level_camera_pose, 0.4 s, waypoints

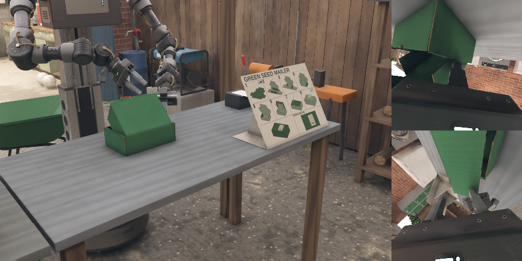R -235 362 1531, 76 63 -17, -47 71 53, 57. L -149 476 1528, -1 44 -90, 100 -1 -1, 0. Base. Camera 574, -1 34 94, 100 2 0
R441590633576563483453571553057 L463619632499544410600499499000 B500500500

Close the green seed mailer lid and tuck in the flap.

R441591633576563483453571553057 L463623632499544410600500499000
